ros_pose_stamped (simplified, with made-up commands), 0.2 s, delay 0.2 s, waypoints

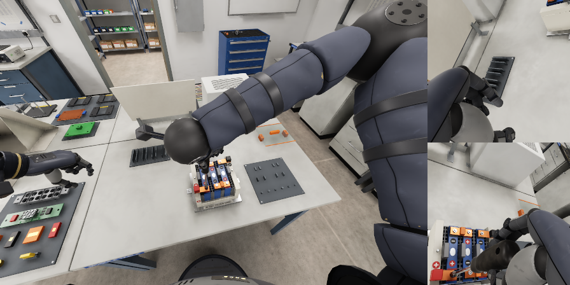R 399 10 303, 0 0 -100, 95 -33 0, 24, tips 9 28 124, 24 67 125, 7 68 125, -10 40 60, -21 39 54. L 390 401 243, 0 0 -100, -82 57 0, 19, tips 15 -23 125, 16 -70 125, 6 -43 74, -10 -40 66, -21 -39 59. Base. Camera 129 -3 675, 67 -4 -74, -5 -100 0
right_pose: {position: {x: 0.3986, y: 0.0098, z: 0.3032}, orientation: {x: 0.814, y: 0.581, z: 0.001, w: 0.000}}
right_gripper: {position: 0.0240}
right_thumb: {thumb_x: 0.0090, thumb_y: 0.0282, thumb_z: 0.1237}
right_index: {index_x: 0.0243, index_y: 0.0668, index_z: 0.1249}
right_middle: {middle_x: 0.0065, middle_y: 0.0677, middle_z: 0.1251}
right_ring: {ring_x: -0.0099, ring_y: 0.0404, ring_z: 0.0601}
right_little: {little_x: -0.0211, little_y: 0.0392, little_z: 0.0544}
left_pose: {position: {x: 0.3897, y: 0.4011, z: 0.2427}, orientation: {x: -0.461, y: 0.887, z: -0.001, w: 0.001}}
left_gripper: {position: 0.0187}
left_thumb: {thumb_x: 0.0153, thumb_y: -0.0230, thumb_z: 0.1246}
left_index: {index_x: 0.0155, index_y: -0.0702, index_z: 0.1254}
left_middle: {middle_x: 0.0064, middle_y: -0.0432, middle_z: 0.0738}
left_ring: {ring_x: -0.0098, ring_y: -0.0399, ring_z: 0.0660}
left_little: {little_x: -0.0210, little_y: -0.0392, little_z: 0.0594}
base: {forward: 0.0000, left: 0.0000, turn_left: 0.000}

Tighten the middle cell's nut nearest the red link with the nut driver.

right_pose: {position: {x: 0.3981, y: 0.0094, z: 0.3036}, orientation: {x: 0.950, y: 0.312, z: -0.001, w: 0.003}}
right_gripper: {position: 0.0070}
right_thumb: {thumb_x: 0.0209, thumb_y: 0.0512, thumb_z: 0.1168}
right_index: {index_x: 0.0227, index_y: 0.0562, index_z: 0.1215}
right_middle: {middle_x: 0.0058, middle_y: 0.0554, middle_z: 0.1206}
right_ring: {ring_x: -0.0099, ring_y: 0.0413, ring_z: 0.0571}
right_little: {little_x: -0.0212, little_y: 0.0403, little_z: 0.0516}
left_pose: {position: {x: 0.3899, y: 0.4001, z: 0.2428}, orientation: {x: -0.461, y: 0.887, z: -0.001, w: 0.001}}
left_gripper: {position: 0.0186}
left_thumb: {thumb_x: 0.0157, thumb_y: -0.0233, thumb_z: 0.1246}
left_index: {index_x: 0.0154, index_y: -0.0699, index_z: 0.1254}
left_middle: {middle_x: 0.0064, middle_y: -0.0437, middle_z: 0.0739}
left_ring: {ring_x: -0.0099, ring_y: -0.0398, ring_z: 0.0660}
left_little: {little_x: -0.0207, little_y: -0.0392, little_z: 0.0594}
base: {forward: 0.0001, left: 0.0001, turn_left: 0.000}
